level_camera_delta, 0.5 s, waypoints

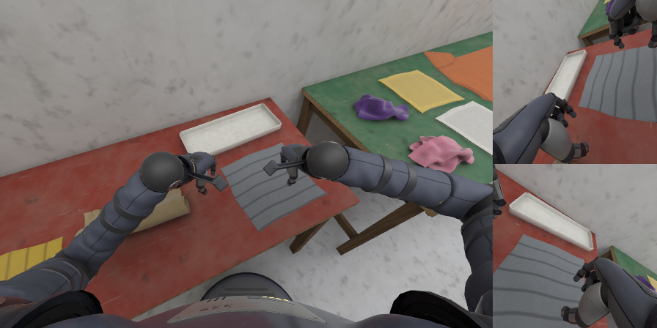R 120 495 324, 0 100 0, -17 0 99, 32, tips 15 14 124, 15 80 126, 6 43 75, -10 40 66, -21 39 60. L -109 496 295, 0 100 0, -27 0 -96, 32, tips 15 -14 125, 15 -79 126, 7 -44 74, -10 -40 66, -21 -39 60. Base. Head 0 54. Camera 1407, 0 81 58, 100 0 0

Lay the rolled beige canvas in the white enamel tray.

R500500500500500500499t500501500i500500500m500500500r500500500l500500500 L500500500t500500500i500500500m500500500r500500500l500500499 B500500551 E499500
